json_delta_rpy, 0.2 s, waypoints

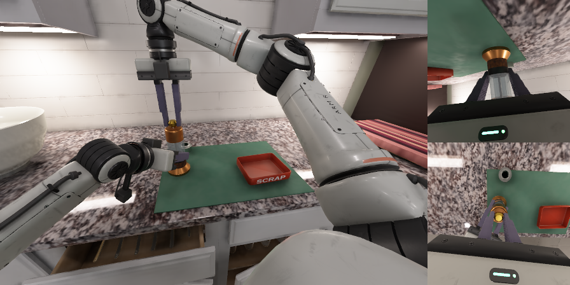R 521 -289 184, 0 0 -100, -68 -73 0, 25. L 521 -290 66, 39 -77 -50, 89 45 0, 52. Base. Head -46 29. Camera 134 -66 350, 61 -63 -48, -72 -70 0

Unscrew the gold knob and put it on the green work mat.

{"right": {"position": {"x": 0.0, "y": 0.0, "z": 6.0}, "rotation": {"roll": 0.0, "pitch": 0.1, "yaw": 43.0}, "grip": 0.00}, "left": {"position": {"x": 0.0, "y": -0.1, "z": 0.2}, "rotation": {"roll": 0.0, "pitch": 0.1, "yaw": 0.0}, "grip": 0.31}, "base": {"forward": -0.3, "left": 0.0, "turn_left": 0.0}, "head": {"pan": 0.8, "tilt": 0.0}}
